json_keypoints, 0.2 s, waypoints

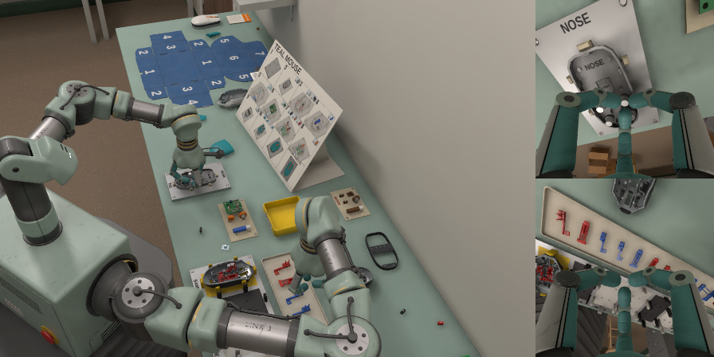R 374 -378 134, 1 0 -100, -65 -76 -1, 13, tips 0 -14 132, 12 7 132, -13 7 133. L 563 133 24, 0 0 -100, -45 -89 0, 12, tips 0 14 132, 13 -7 132, -12 -7 132. Base. Camera -284 -684 1175, 60 39 -70, 55 -83 1
{"right": {"points": [373.4, -378.6, 254.1, 384.7, -365.6, 134.2, 363.6, -390.4, 134.0], "thumb": [0.0, -14.2, 132.0], "index": [12.4, 6.8, 132.1], "middle": [-12.8, 7.0, 132.5]}, "left": {"points": [563.1, 133.0, 144.3, 555.9, 118.4, 24.3, 570.5, 147.1, 24.3], "thumb": [0.0, 14.4, 132.3], "index": [12.5, -6.7, 132.2], "middle": [-12.0, -6.7, 132.3]}, "base": [0.0, 0.0, 0.000]}

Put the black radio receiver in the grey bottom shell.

{"right": {"points": [373.5, -378.4, 254.1, 384.9, -365.4, 134.3, 363.5, -390.4, 134.0], "thumb": [0.0, -13.7, 132.1], "index": [12.5, 6.3, 132.2], "middle": [-12.3, 6.9, 132.5]}, "left": {"points": [558.1, 128.7, 163.7, 550.8, 113.8, 43.8, 565.6, 142.9, 43.7], "thumb": [0.0, 14.6, 132.3], "index": [12.2, -6.6, 132.4], "middle": [-11.5, -6.2, 132.3]}, "base": [0.0, 0.1, 0.000]}
